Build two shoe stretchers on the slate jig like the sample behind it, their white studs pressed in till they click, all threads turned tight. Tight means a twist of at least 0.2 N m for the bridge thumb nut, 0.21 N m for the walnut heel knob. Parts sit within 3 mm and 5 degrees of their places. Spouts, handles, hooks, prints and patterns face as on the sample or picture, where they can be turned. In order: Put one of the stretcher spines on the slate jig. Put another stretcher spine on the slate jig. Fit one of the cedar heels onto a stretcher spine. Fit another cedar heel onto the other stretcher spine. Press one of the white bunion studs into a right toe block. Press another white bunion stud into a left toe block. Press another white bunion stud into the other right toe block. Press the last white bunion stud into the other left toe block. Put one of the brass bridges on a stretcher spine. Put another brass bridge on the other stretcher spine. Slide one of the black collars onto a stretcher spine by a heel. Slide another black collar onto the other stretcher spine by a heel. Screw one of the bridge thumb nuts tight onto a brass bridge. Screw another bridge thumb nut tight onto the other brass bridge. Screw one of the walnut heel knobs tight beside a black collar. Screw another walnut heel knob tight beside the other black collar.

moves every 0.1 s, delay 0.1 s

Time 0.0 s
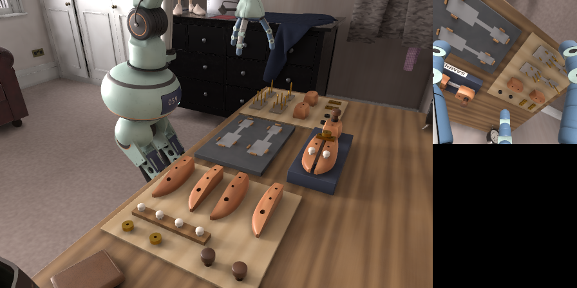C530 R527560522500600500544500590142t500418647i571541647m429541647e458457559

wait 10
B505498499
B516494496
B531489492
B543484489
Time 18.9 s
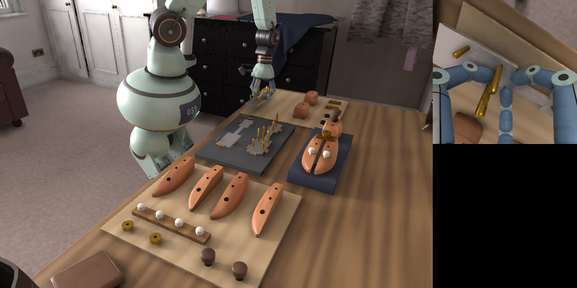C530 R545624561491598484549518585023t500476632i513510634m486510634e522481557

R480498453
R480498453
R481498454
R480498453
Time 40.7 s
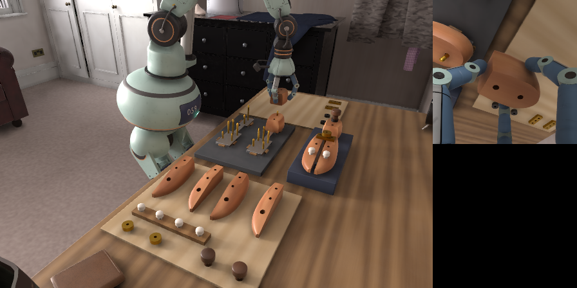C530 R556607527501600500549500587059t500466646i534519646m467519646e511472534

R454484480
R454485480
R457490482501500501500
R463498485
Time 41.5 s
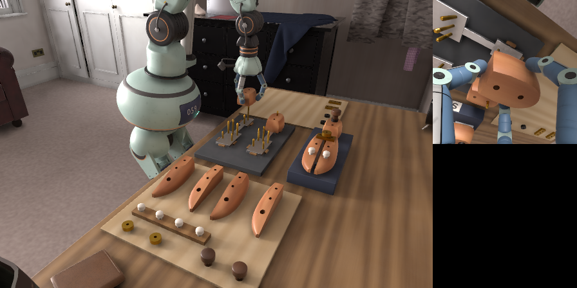C530 R527604516500600501549499587058t500466646i534519647m467519646e492462530

hold
hold
R500503499500500499500t500507498m517495495
R500506498501500498500
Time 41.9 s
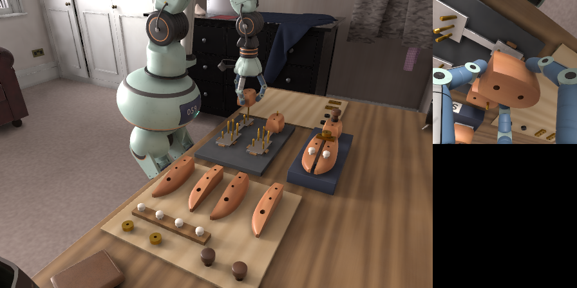C530 R527604516500600501549499587058t500466646i534519647m467519647e492462530

R499506498
R499505499
R500504500i484496496m516496496
R500505500
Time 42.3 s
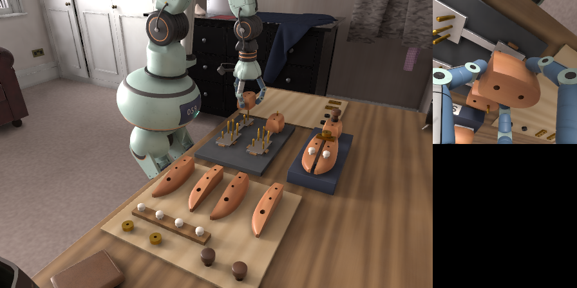C530 R527607515502600502549498587059t500466646i534519647m467519646e494463528

R500509500
R500513500
R500514500
R500514500
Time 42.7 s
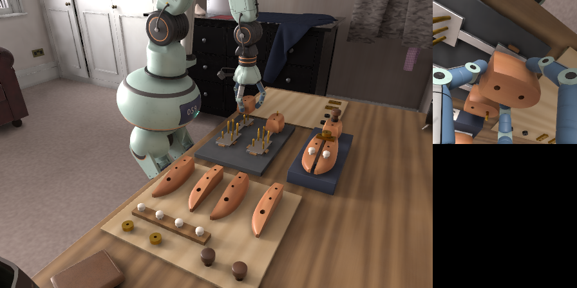C530 R527612515502600502549498587059t500466646i534520647m467520646e498466526

R500515500
R501515500t500505499i483495496
R500515500
R500514500
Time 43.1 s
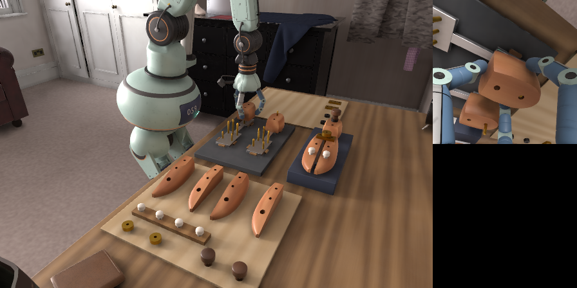C530 R527618515502600502549498587059t500466646i534520647m467520646e505470523

R500510500
R500506500i483496495m517496495
R500503500
hold
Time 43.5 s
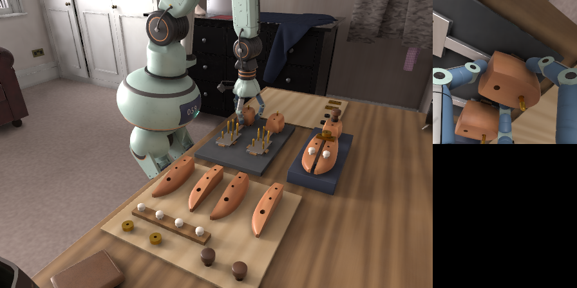C530 R526622515502600502549498587059t500466646i534520647m467520646e509474521

hold
Rt500504499i487496497m513496497
Rt500501499i496499499m504499499
Rt500499500i501501500m499501500
Rt500497500i503502500m497502500
Rt500495500i504502500m496502500
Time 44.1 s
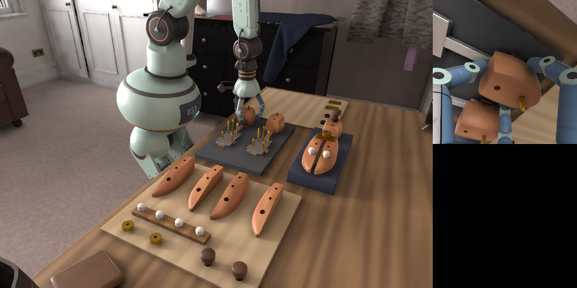C530 R527622515502600502549498587062t500465646i535521646m465521646e509474521

Rt500488500i509505500m491505500
Ri505503500m495503500
Rt500493501i502501500m497501500
hold
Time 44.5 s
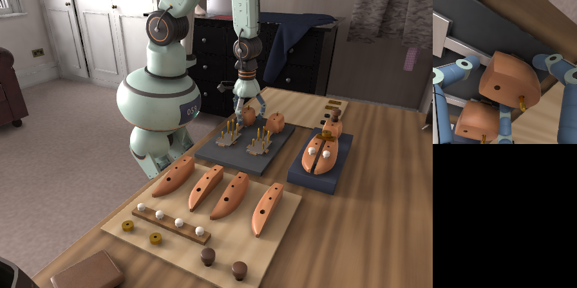C530 R527622515502600502549498587079t500455646i542525647m459524646e509474521

hold
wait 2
R500490500t500512500i490494500m510494500
R500478500
R499467498t500512500i490494500m510494500
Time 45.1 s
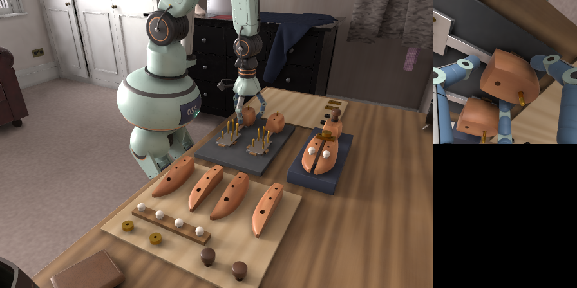C530 R527619515502600502549498587069t500459647i537522647m463521647e508473522

R498462494t500513500i490494500m510494500
R494469480500502500500t500513500i490494500m510494500
R491482464500505501500t500506500i490494500m510494500
R489494453500506501500t500504500i495497500m505498500
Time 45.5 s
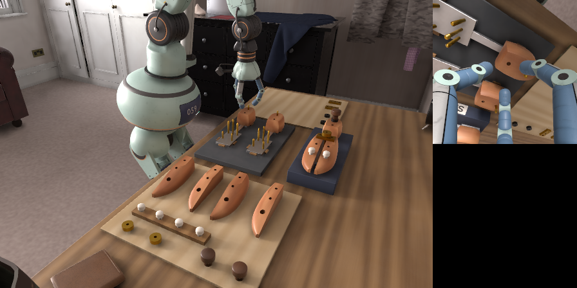C530 R525605509502600501551498586040t500475647i525515647m475514647e493463527

R488501449500506500500i499499500m501500500
R487504448500507500500t500506498i496497498m504498498
R486505447499507501500t500501500i498499500m502499500
R486505447499506501500t500499500
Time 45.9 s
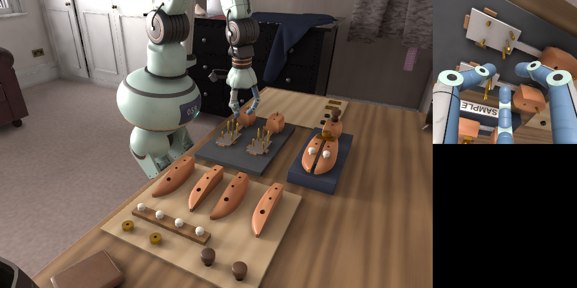C530 R519605486502600502560497580029t500479646i520511646m480512646e491465518

R487505447499507501500
R487505448499507501500
R487505447499506501500
R487504447499507500500
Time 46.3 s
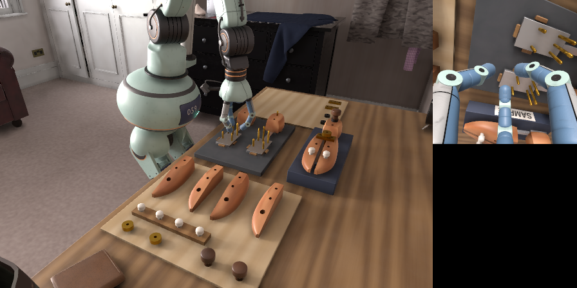C530 R512607463501600502567498574030t500477647i520512647m480512647e490470506

R487504447499507500500
R487504447499507501500
R487504447499506501500
R487504447499506500500
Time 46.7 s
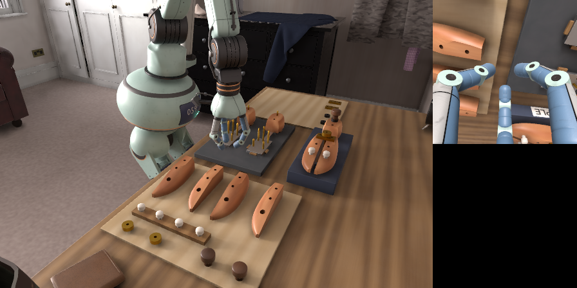C530 R506609440501600502575498566030t500477647i520512647m480512647e488477493

R486505448499507500500
R486504449498507501500
R487504447498507501500
R488504448499506500500
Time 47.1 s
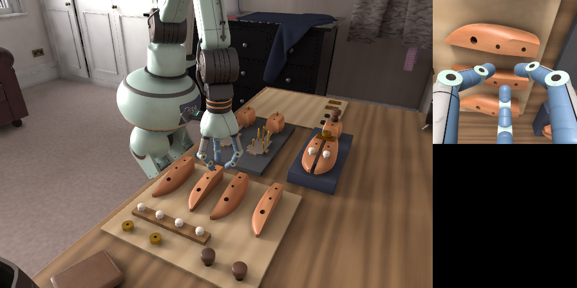C530 R499611417500600501581499559030t500477647i520512647m480512647e485487481

R487504448499506500500
R486504447499507500500
R487504448499507500500
R488504450499506500500
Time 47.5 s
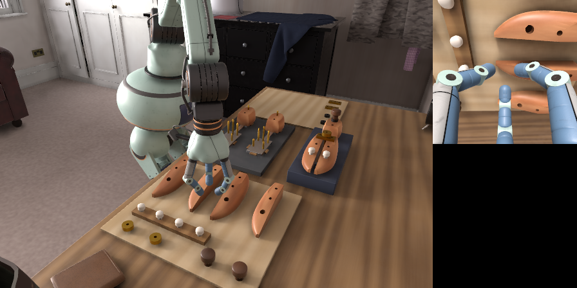C530 R493613394500600501587500550030t500477647i520512647m480512647e481502468

R489504455499505500500
R493507470499503500500
R497509484498502500500
R499506493
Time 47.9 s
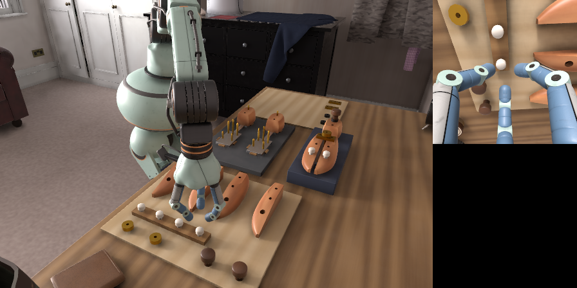C530 R488616378500600501590500544030t500477647i520512647m480512647e476522459

hold
R500500500500500500500
hold
hold
R500509499
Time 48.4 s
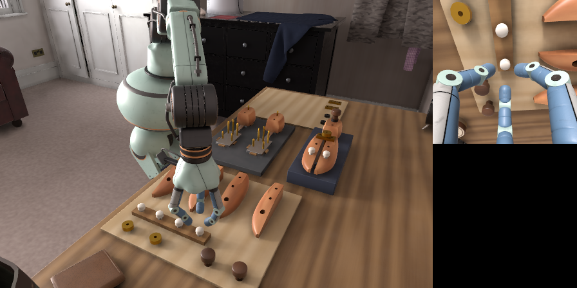C530 R488617377500600500590500544030t500477647i520512647m480512647e476525458

R500518499500501500500
R500521499
R500517499
R500510500
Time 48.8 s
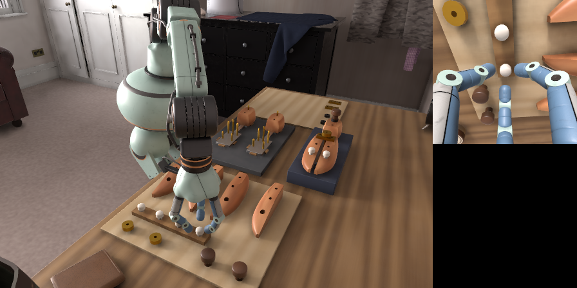C530 R488622377500600500590500543030t500477647i520512647m480512647e476529457

R500503500
hold
hold
Rt500505500i496497500m504497500
hold
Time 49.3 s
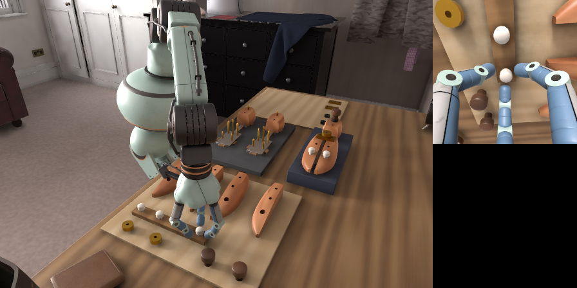C530 R488626376500600500590500543030t500477647i520511647m480512647e476531457

Rt500505500i495497500m505497500
Rt500505500i495497500m505497500
Rt500505500i495497500m505497500
Rt500505500i495497500m505497500
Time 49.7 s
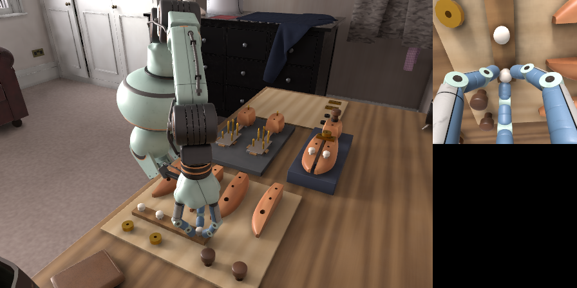C530 R488626376500600500590500543016t500484647i514508647m486508647e476531457

Rt500501499i498499499m501499499
Rt500503498i494497497m505497497
Rt500507496i490495494m510495494
Rt500509496i488494493m512494493
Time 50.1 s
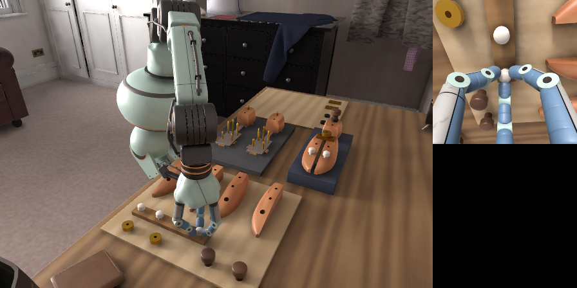C530 R488626377500600500590500543013t500486646i512507647m487507647e476531457

R500498500
R500491500i489494494m511494494
R503482502
R514476506
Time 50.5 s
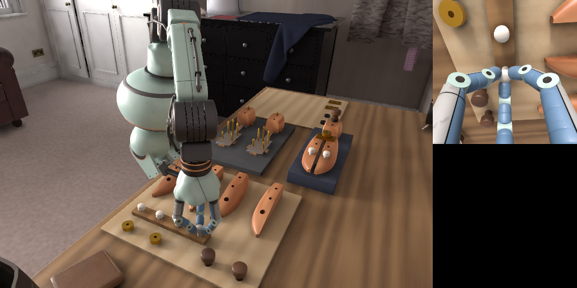C530 R488623377500600500590500543012t500487646i512507646m488507646e476530457

R527475510
R537482515
R544487518
R546490518
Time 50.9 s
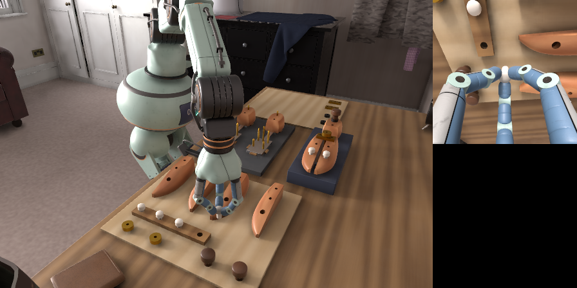C530 R501614382500600500590501543012t500487646i512507646m488507646e482521461

R546492517
R542497516
R535503514
R520509508
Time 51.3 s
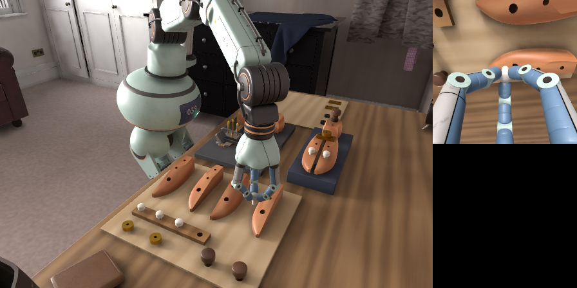C530 R521611389499600500590501543012t500487646i512507646m488507646e492518465

R507513503
R501509500
R500503499
hold
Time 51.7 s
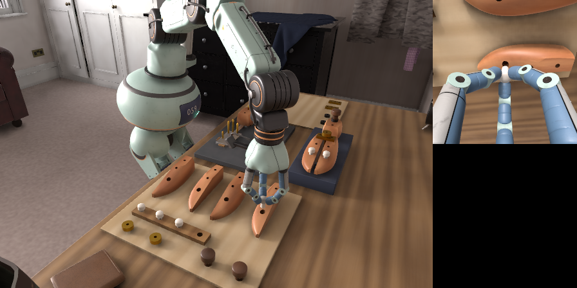C530 R524615390500600500590500543012t500487646i512507646m488507646e495520466

hold
R500504501t500510495i487493492m513493492
R500507501500501500500t500515492i480489487m520489488
R500507500t500516491i479488486m521488486
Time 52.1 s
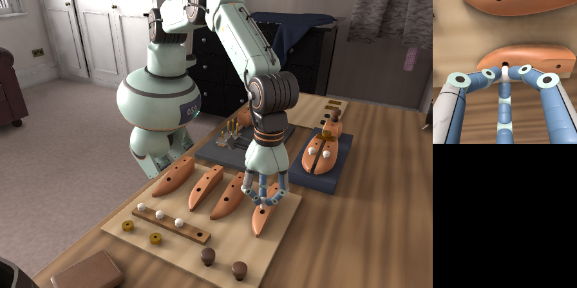C530 R524617390500600500590500543011t500487646i512506646m488507646e495521466

R500505500
R500504500
R500504500
R500505500
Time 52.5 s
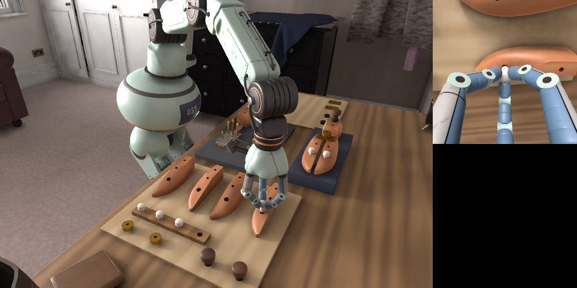C530 R524619390500600500591500542011t500487646i511506646m488507646e495522465

R500505500
R500503500
hold
hold
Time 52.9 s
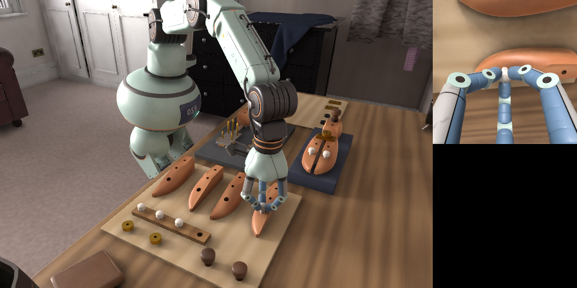C530 R524620390500600500591500542011t500487646i511506646m488507646e495523465

R500504500
R500508500
R500510500
R500511500
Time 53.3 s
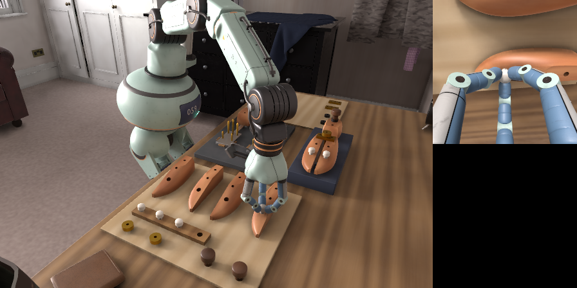C530 R524622390500600499591500542010t500487645i512506646m488507646e495524465

R500514500
R500516500
R499516500
hold
hold
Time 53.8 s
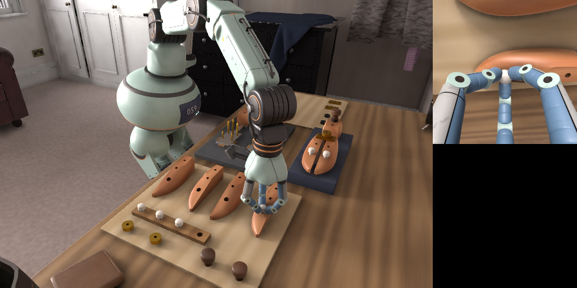C530 R524623390500600499591500542010t500488645i512507645m489507645e495525464

R500506500
R500495501
R499480502
R499465506
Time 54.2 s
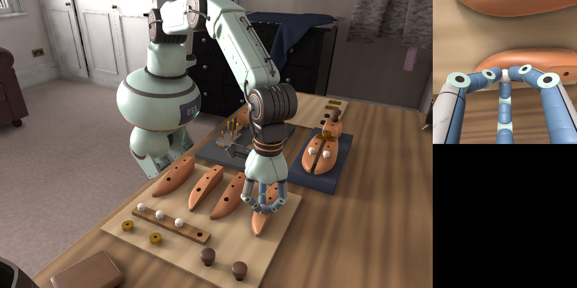C530 R524621390500600500591500542010t500487645i512506646m488507646e495524465

R499462517
R499468529
R499477540501500500500
R498485547502500499500
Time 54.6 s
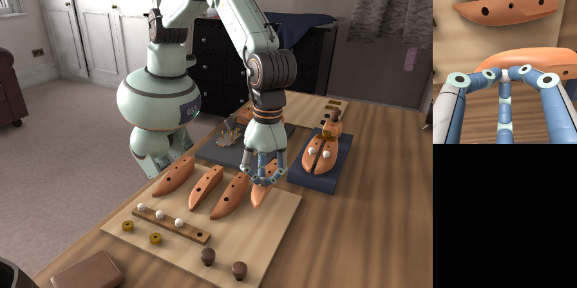C530 R524606399500600499591500542010t500487645i512506646m488507646e494507471

R498489551
R497491550502499500500
R497491551502500500500
R498491550502500499500
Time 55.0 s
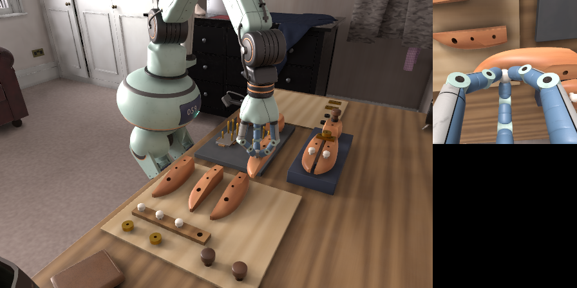C530 R524601421501600501590499543010t500487645i512506646m488507646e494489484

R498490551
R498490550502500500500
R498491550502500500500
R498492550502500499500
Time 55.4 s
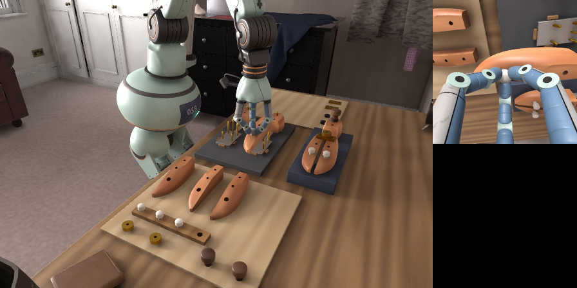C530 R523597444502600502591497542010t500487645i512506646m488507646e492476498

R498500543
R498509535502500500500
R500515520
R500516506
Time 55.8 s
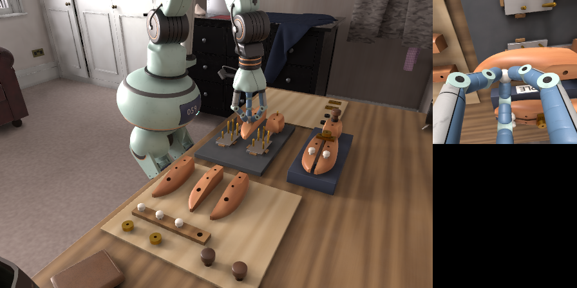C530 R523598462503600504591496542010t500487645i512506646m488507646e490469508

R500510500
hold
hold
hold
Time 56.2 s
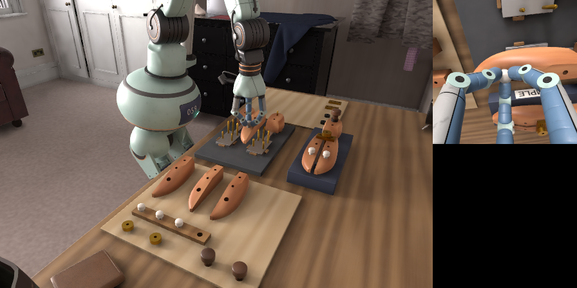C530 R523602462503600504591495542010t500487645i512506646m488507646e492471506

R500500500
hold
R500504500499501500500
R499508500499501501500
R499509500499501501500
